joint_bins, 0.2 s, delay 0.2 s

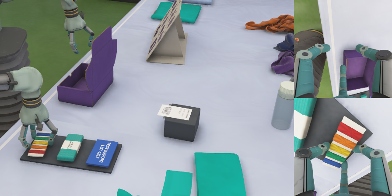R joints 111 87 -126 122 -124 92 16, 328 -451 826, 0 0 -100, -99 15 0, 58, tips 0 -43 146, 27 19 145, -27 21 145. L joints 100 34 -97 123 -126 101 67, 441 120 925, 18 0 -98, 97 17 17, 70, tips 0 43 145, 37 -22 146, -37 -21 145. Torso joints 307. Base. Camera 595 -1567 1656, 8 86 -51, 100 -8 3

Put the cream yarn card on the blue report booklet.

131 129 131 129 128 135 125 78 128 128 128 130 128 129 126 128 129 128 128 128 128 128 128 128 125 128 128 128 128 128 128 128 128 128 128 128 128 128
